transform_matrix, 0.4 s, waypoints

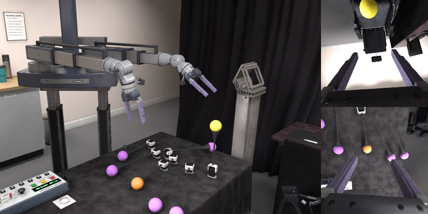R 607 439 361, -1 22 -98, 75 65 14, 80. L 474 798 456, 51 64 -58, -76 65 6, 80. Camera 1839 473 793, -96 6 -29, 5 100 1
right matrix: -0.660 0.751 -0.012 0.607 0.731 0.646 0.221 0.439 0.174 0.137 -0.975 0.361; gripper: 0.080
left matrix: -0.412 -0.758 0.506 0.474 -0.408 0.650 0.641 0.798 -0.815 0.057 -0.577 0.456; gripper: 0.080

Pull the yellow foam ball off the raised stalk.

right matrix: -0.660 0.751 -0.012 0.607 0.731 0.646 0.221 0.439 0.174 0.137 -0.975 0.263
left matrix: -0.405 -0.758 0.511 0.474 -0.400 0.649 0.647 0.797 -0.822 0.058 -0.566 0.359
